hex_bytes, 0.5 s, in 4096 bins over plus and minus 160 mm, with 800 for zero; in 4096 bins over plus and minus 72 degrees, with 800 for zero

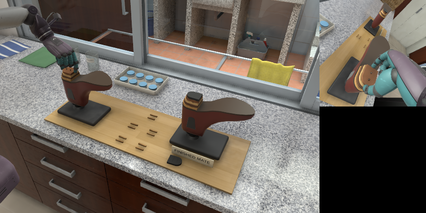R -363 567 986, 3 100 0, 89 -3 -45, 33, tips 15 12 125, 15 77 126, 6 43 69, -10 41 61, -21 39 56. Base. Camera 785, 0 61 79, 100 0 0

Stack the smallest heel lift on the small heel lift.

7F084671280080080088E7FE7988007FF8A680180080081F8038088137FC80181A800800800
